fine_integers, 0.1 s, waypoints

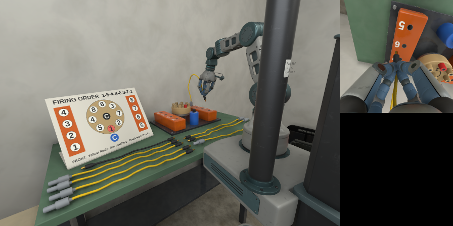R 621 -126 190, 30 3 -95, 34 93 14, 1, tips 0 -7 160, 11 0 160, 0 13 158, -14 0 158. Base. Camera -284 476 355, 90 -33 -27, -36 -93 -5
62122,-12594,18979,5251,27997,1270,115,0,-700,15979,1137,0,16038,0,1315,15838,-1381,0,15820,0,0,0

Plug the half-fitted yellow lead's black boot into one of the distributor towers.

65411,-783,21367,6565,25798,2580,0,0,297,15474,-277,0,15328,0,317,15338,-382,0,15324,95,1,7
